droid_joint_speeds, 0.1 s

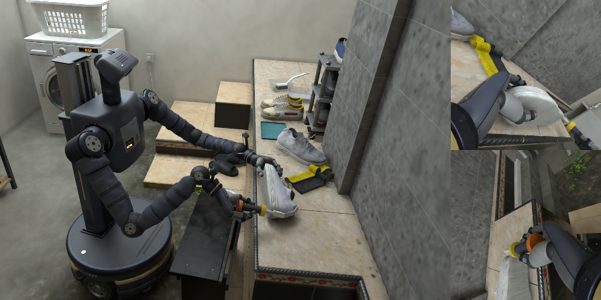R joints 38 13 -27 103 -8 -82 148, 691 -153 753, 89 40 -20, 24 -81 -54, 17, tips 16 31 124, 24 64 126, 6 62 125, -10 43 56, -22 42 51. L joints 38 28 -34 86 47 -17 81, 713 102 742, 40 -91 -8, -92 -40 -3, 53, tips 15 -12 124, 21 -78 125, 4 -82 125, -12 -79 122, -27 -77 109. Torso joints 400. Base. Camera 827 -1069 1564, -22 82 -53, 95 30 6

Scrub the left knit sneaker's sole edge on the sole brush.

[-0.12, 0.01, 0.12, 0.16, 0.10, -0.07, 0.05, 0.98, 0.000, 0.000, 0.000, 0.000, 0.000, 0.000, 0.000, 0.000, 0.000, 0.000, 0.000, 0.000, 0.000, 0.000, 0.000, 0.00, 0.01, -0.01, 0.00, 0.01, 0.01, 0.00, 0.60, 0.000, 0.000, 0.000, 0.000, 0.000, 0.000, 0.000, 0.000, 0.000, 0.000, 0.000, 0.000, 0.000, 0.000, 0.000, 0.000, 0.000, 0.000, 0.00]
